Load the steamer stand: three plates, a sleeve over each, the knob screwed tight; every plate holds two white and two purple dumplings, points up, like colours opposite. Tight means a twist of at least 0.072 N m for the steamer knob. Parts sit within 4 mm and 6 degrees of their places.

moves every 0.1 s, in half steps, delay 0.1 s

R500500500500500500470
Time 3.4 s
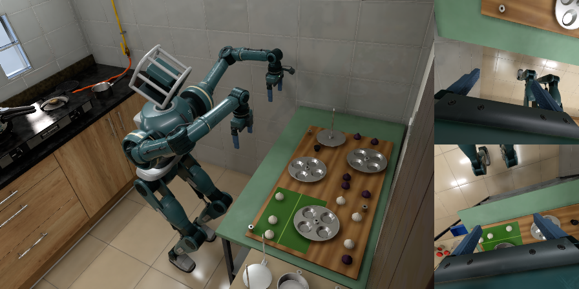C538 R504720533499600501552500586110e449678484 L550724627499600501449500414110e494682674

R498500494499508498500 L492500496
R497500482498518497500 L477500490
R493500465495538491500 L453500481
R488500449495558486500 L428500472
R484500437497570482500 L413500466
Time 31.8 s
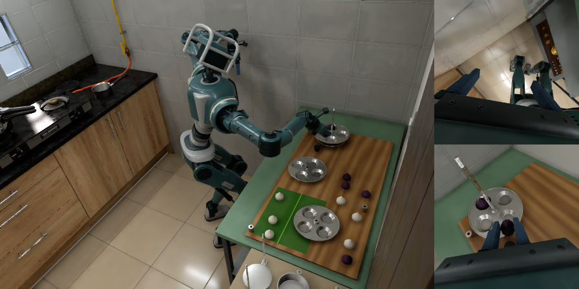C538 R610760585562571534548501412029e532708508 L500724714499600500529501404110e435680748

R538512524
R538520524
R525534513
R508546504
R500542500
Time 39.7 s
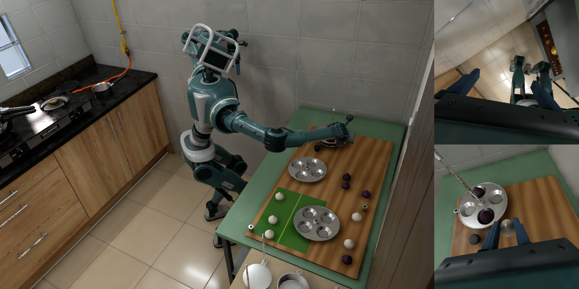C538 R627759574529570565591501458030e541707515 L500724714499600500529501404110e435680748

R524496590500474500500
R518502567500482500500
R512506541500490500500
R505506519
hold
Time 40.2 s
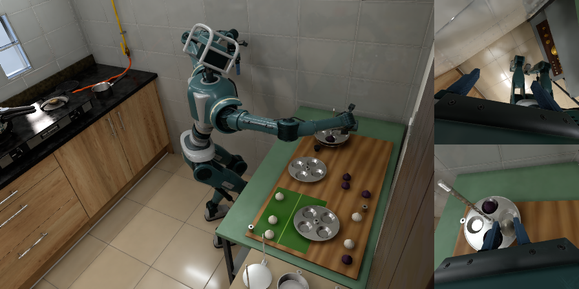C538 R631760591519571568596501472030e552707526 L500724714499600500529501404110e435680748

hold
hold
R505500516
R510504533
R513512543
R513520543
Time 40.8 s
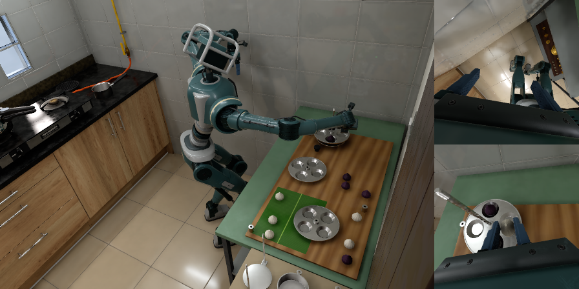C538 R632761595519571568596501472030e555707530 L500724714499600500529500404110e435680748

R508536527
R503546508
R500542500
R500530500
R500516500
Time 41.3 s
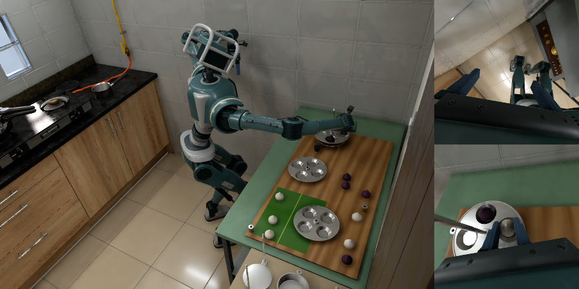C538 R634771600519570568596502472030e557712533 L500724714499600500529501404110e435680748

R500506500500500500512
R500498500
hold
hold
hold
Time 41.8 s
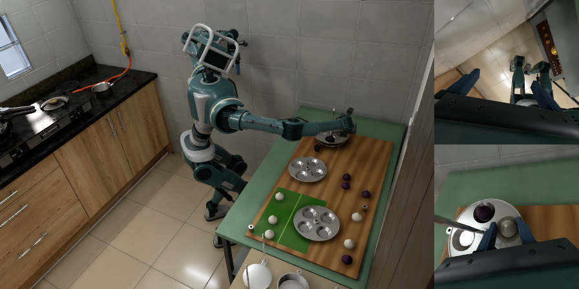C538 R634772600519570568596502472042e557713533 L500724714499600500529501404110e435680748

hold
R498484491e496486495
R495468481
R490460457
R483460432500500500504
R479470413
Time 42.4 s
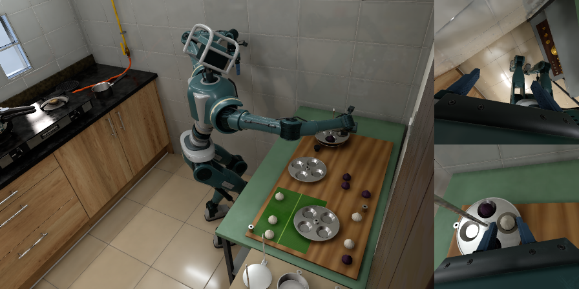C538 R632764591519570568596501472044e552709527 L500724714499600500529500404110e435680748

R476486403
R475500398
R473506400
R463508402
R452508405e446504456
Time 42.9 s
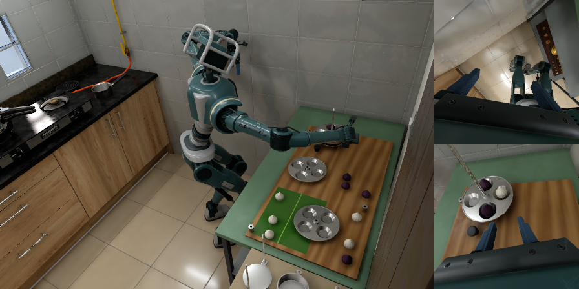C538 R624763563519570568596501472046e540711513 L500724714499600500529500404110e435680748

R441506414
R432504421
R422504429
R417502435
R413500443
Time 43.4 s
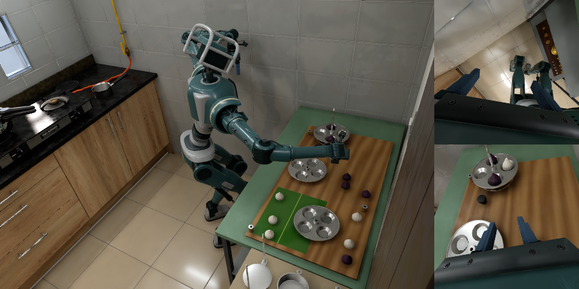C538 R606764543520570568596501472046e524714503 L500724714499600500529500404110e435680748

R408500449
R405500452
R405500452e403536489
R405500452e406536496
R406500454e411530503
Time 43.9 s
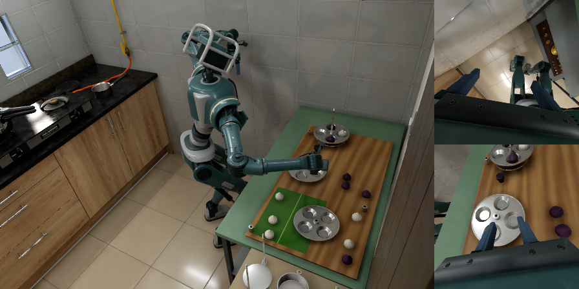C538 R578764528520570568596500472046e492725496 L500724714499600500529501404110e435680748

R405500452
R407502451
R409504447
R410504445e435512517
R414510447e443514518
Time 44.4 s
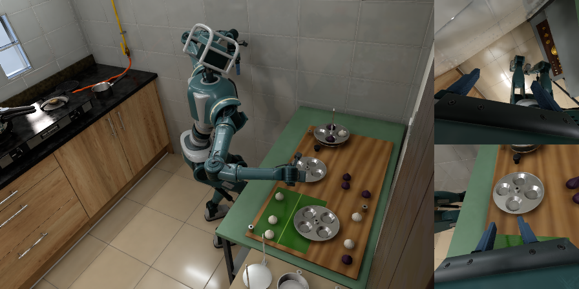C538 R552764513520570568596500472046e470729500 L500724714499600500529501404110e435680748

R425518452e451508518
R450522468
R475522484
R491516495
hold
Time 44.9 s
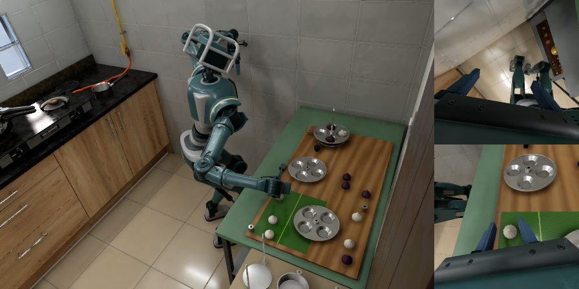C538 R540769506520570568596501472046e462731503 L500724714499600500529500404110e435680748

R500500500
hold
R500502500
R500510500
R500522500
R500538500
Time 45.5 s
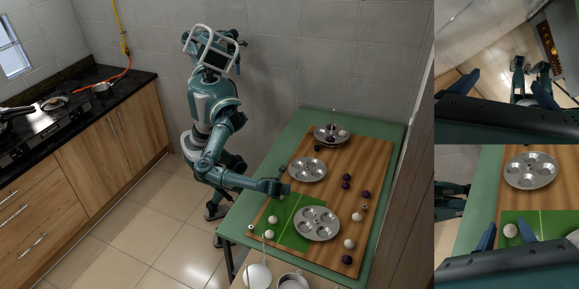C538 R540772506519570568596501472046e462731503 L500724714499600500529501404110e435680748

R500546500500500500497
R500538500500500500496
R500526500e502514503
R500512500499500498497
hold
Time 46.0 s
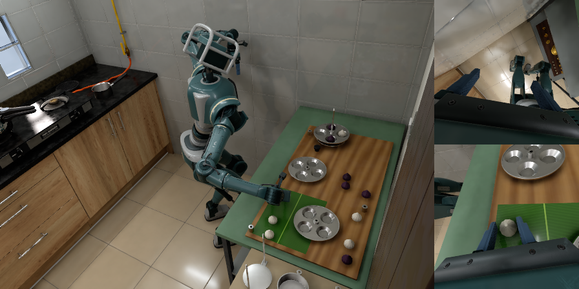C538 R540780506520570568596500472039e463734503 L500724714499600500529501404110e435679748

R500500500500500500497
hold
R500500500500500500497
hold
R500498500
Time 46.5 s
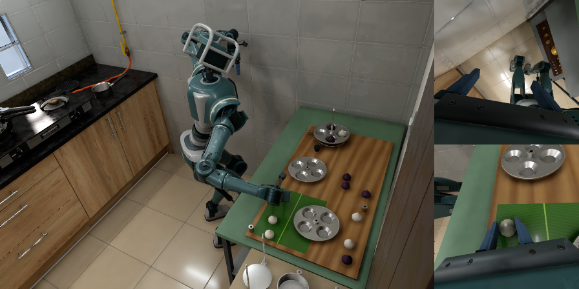C538 R540780506520570568596500472034e463734503 L500724714499600500529501404110e435680748

R501484502
R505466506500502500497
R514450522500506500496
R523442540500512500508
R536448560500520500508
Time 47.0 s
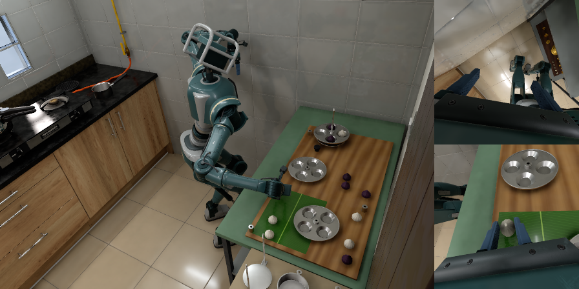C538 R543770511523571567595500467032e461731503 L500724714499600500529501404110e435679748

R547462577500524500500e486502505
R553478588503526500500e497506502
R555488591502528499500e500502500
R555492591500530500500e511492494
R555492591500530500508e521486489
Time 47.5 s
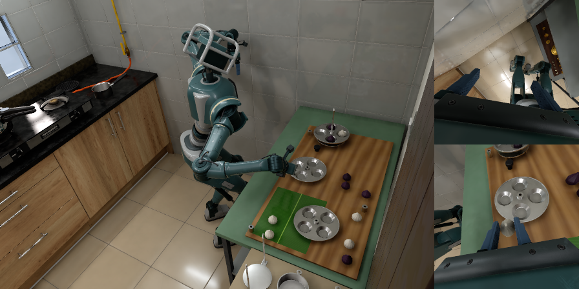C538 R557764535539571559583501444031e461730503 L500724714499600500529501404110e435679748

R557492590502528499500e537480482
R555492589502528499500e554474479
R555492589500528500500e572470475
R557492590499528498500e593472476
R555492591499528498500
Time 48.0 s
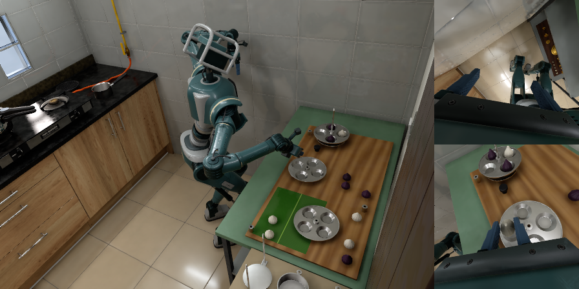C538 R570762557551571548567501426030e472725498 L500724714499600500529501404110e435680748

R555492591500530500500
R555492591502530499500
R554490590502530499500
R555488589502530499500
R555490589502528499500
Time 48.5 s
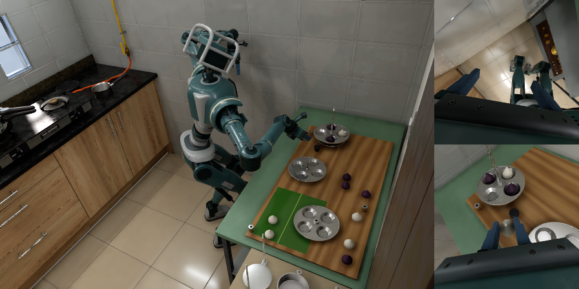C538 R587760585563571530542500409030e519715501 L500724714499600500529501404110e435680748

R556494586500528500500
R551498579500526500500e623470587
R541502560502518499500e581480569
R528506534502510499500e543492543
R515506513
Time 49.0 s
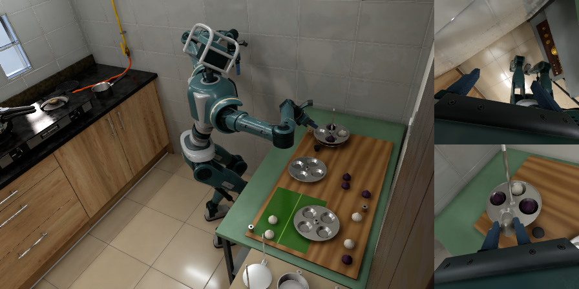C538 R599760602568571517524500403030e545709519 L500724714499600500529501404110e435679748

hold
hold
hold
R515502503
R533504507
R543512510
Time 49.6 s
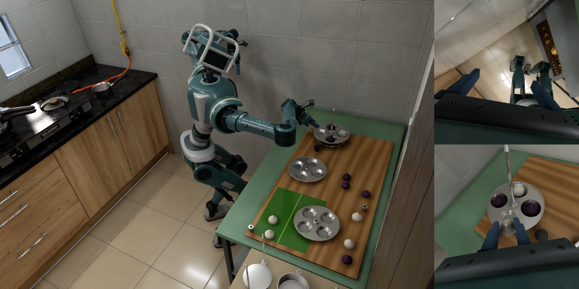C538 R602760604568571517524501403030e549709522 L500724714499600500529501404110e435680748

R543522513
R526536508
R507546502500500500500
R499542498
R500530500e504506505
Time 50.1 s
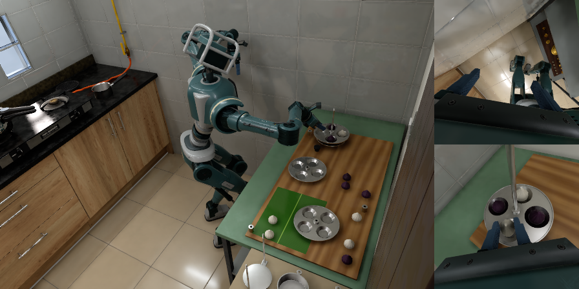C538 R610769606568571517524501403030e552714526 L500724714499600500529501404110e435680748

R500516500
R500504500500500500511
hold
R500498500
hold
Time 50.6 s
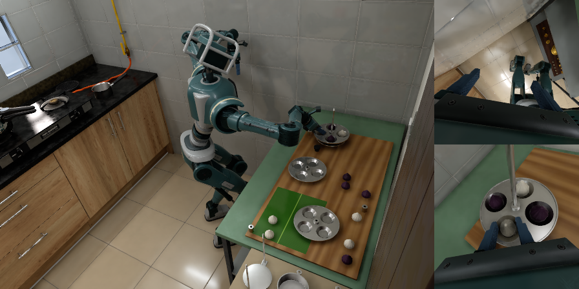C538 R610772605568571517524501403041e552713526 L500724714499600500529501404110e435680748

hold
hold
R494484499
R489466499500502500500
R484452499500508500500
R481452502498514501497
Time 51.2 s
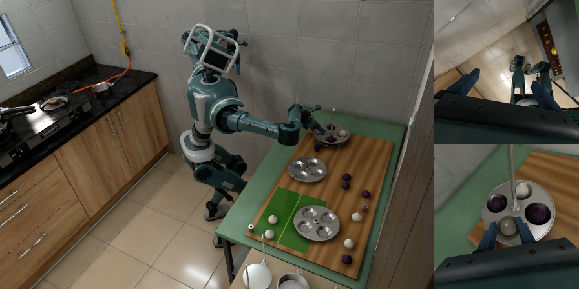C538 R608767605568571516522501402041e552711525 L500724714499600500529501404110e435680748

R480468510500522500500
R482490516500532500500e533490550
R483506521500542500497e543490573
R483514523500550500500
R481514525500554500500
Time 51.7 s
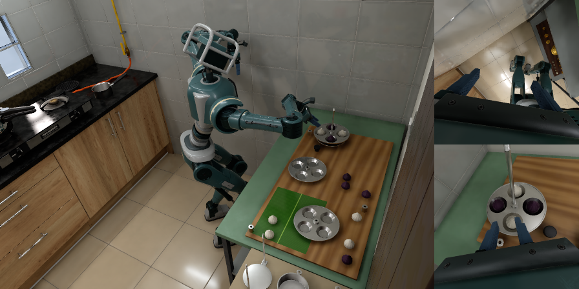C538 R603763609570571495492500400035e561709541 L500724714499600500529501404110e435680748

R478516527500554500500
R480520523500548500500
R485522519500538500500e516506571
R490526513500524500500e509492551
R495526506500512500500e504498525
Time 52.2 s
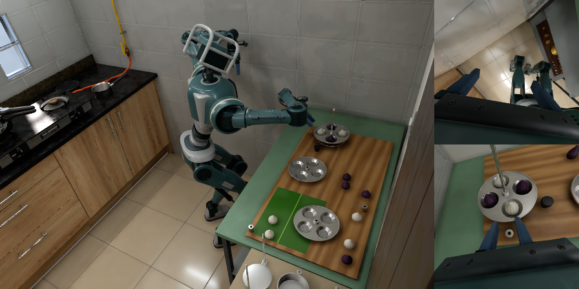C538 R598767615562571467453500412035e567712560 L500724714499600500529501404110e435680748

R498516501
hold
R500500500
hold
hold
hold
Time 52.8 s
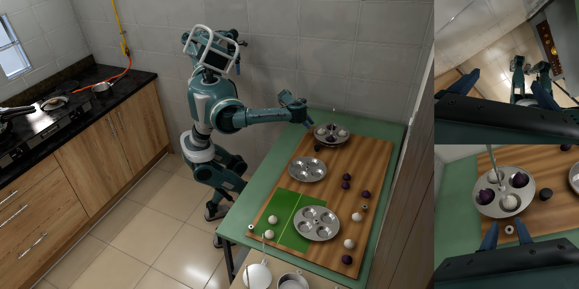C538 R597771616560571464448500414035e567712563 L500724714499600500529501404110e434680748

R500512500
R500524500
R500538500
R500546500
R500540500
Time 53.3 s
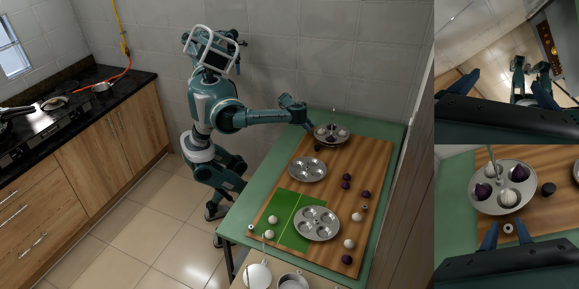C538 R597778616560571463448500415035e568716564 L500724714499600500529501404110e434680748

R500526500
R500512500
hold
hold
R500500500500500500495
hold
R500500500500500500495
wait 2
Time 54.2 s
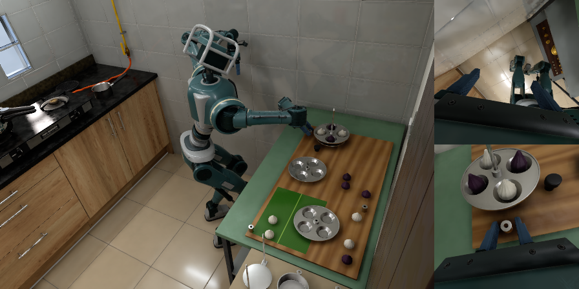C538 R597782616560571464448500414035e568718565 L500724714499600500529500404110e434680748

hold
R500500500500500500495
hold
R500500500500500500495
hold
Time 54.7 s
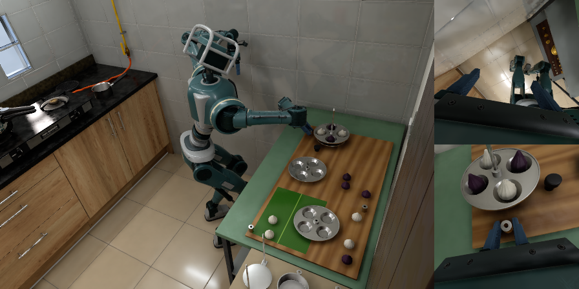C538 R597782616560571464448500414022e568718565 L500724714499600500529501404110e434680748

R500500500500500500495
hold
R500500500500500500495
R500500500500500500504
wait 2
R497484500
R491466502500498500500
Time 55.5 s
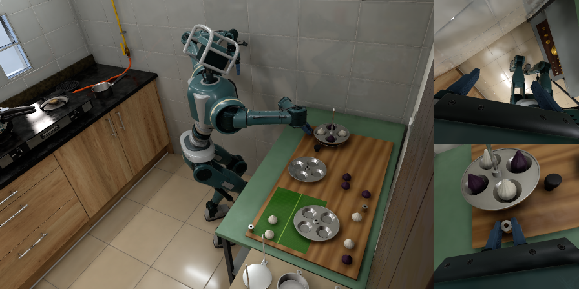C538 R597782616560571464448500414021e568717564 L500724714499600500529501404110e434680748

R475452510500492500500e500464503
R455448517500486500500e499444508
R435456524500480500500e498438517
R427466526498476501500e495448524
R441466518498476501500e496460505
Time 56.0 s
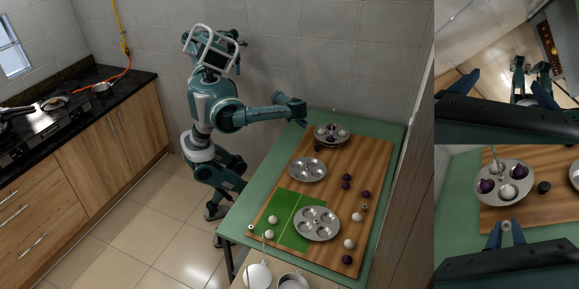C538 R588770619564571470458500409021e567707566 L500724714499600500529501404110e435680748

R464464505500476500500e493468485
R491452489500476500500
R515438476500476500500
R536430465501478502500
R553428457500478500500
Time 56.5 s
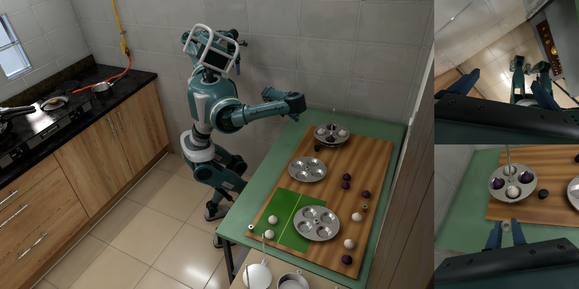C538 R581756618569571488482500402021e562695552 L500724714499600500529500404110e435680748

R560428456500478500500
R563430457500478500500
R564432456499476498500
R567434456499474498500
R568442460500472500500
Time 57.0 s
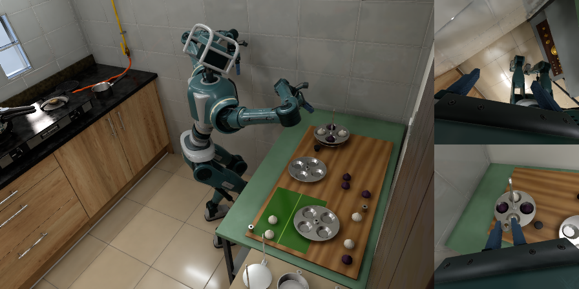C538 R598736606570572503505500400021e550694527 L500724714499600500529500404110e434680748

R567452466500470500500
R554472479499478498500
R535492490499488498500
R516502498
hold
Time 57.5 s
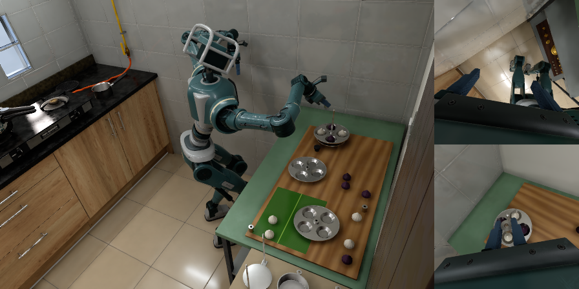C538 R613728599568572517524501403021e545697521 L500724714499600500529500404110e435680748

R500500500
hold
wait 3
R500502503
hold
hold
